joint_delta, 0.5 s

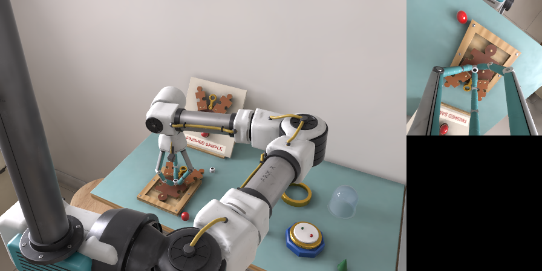R joints 97 23 -96 115 89 -85 10, 506 31 859, 0 0 -100, 15 99 0, 13, tips 0 -12 199, 12 7 199, -10 7 199. Torso joints 286. Camera -223 -326 1671, 74 27 -62, 33 -94 -1

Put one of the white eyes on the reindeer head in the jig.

R491504498496496508493487t500510497i485491494m512493495
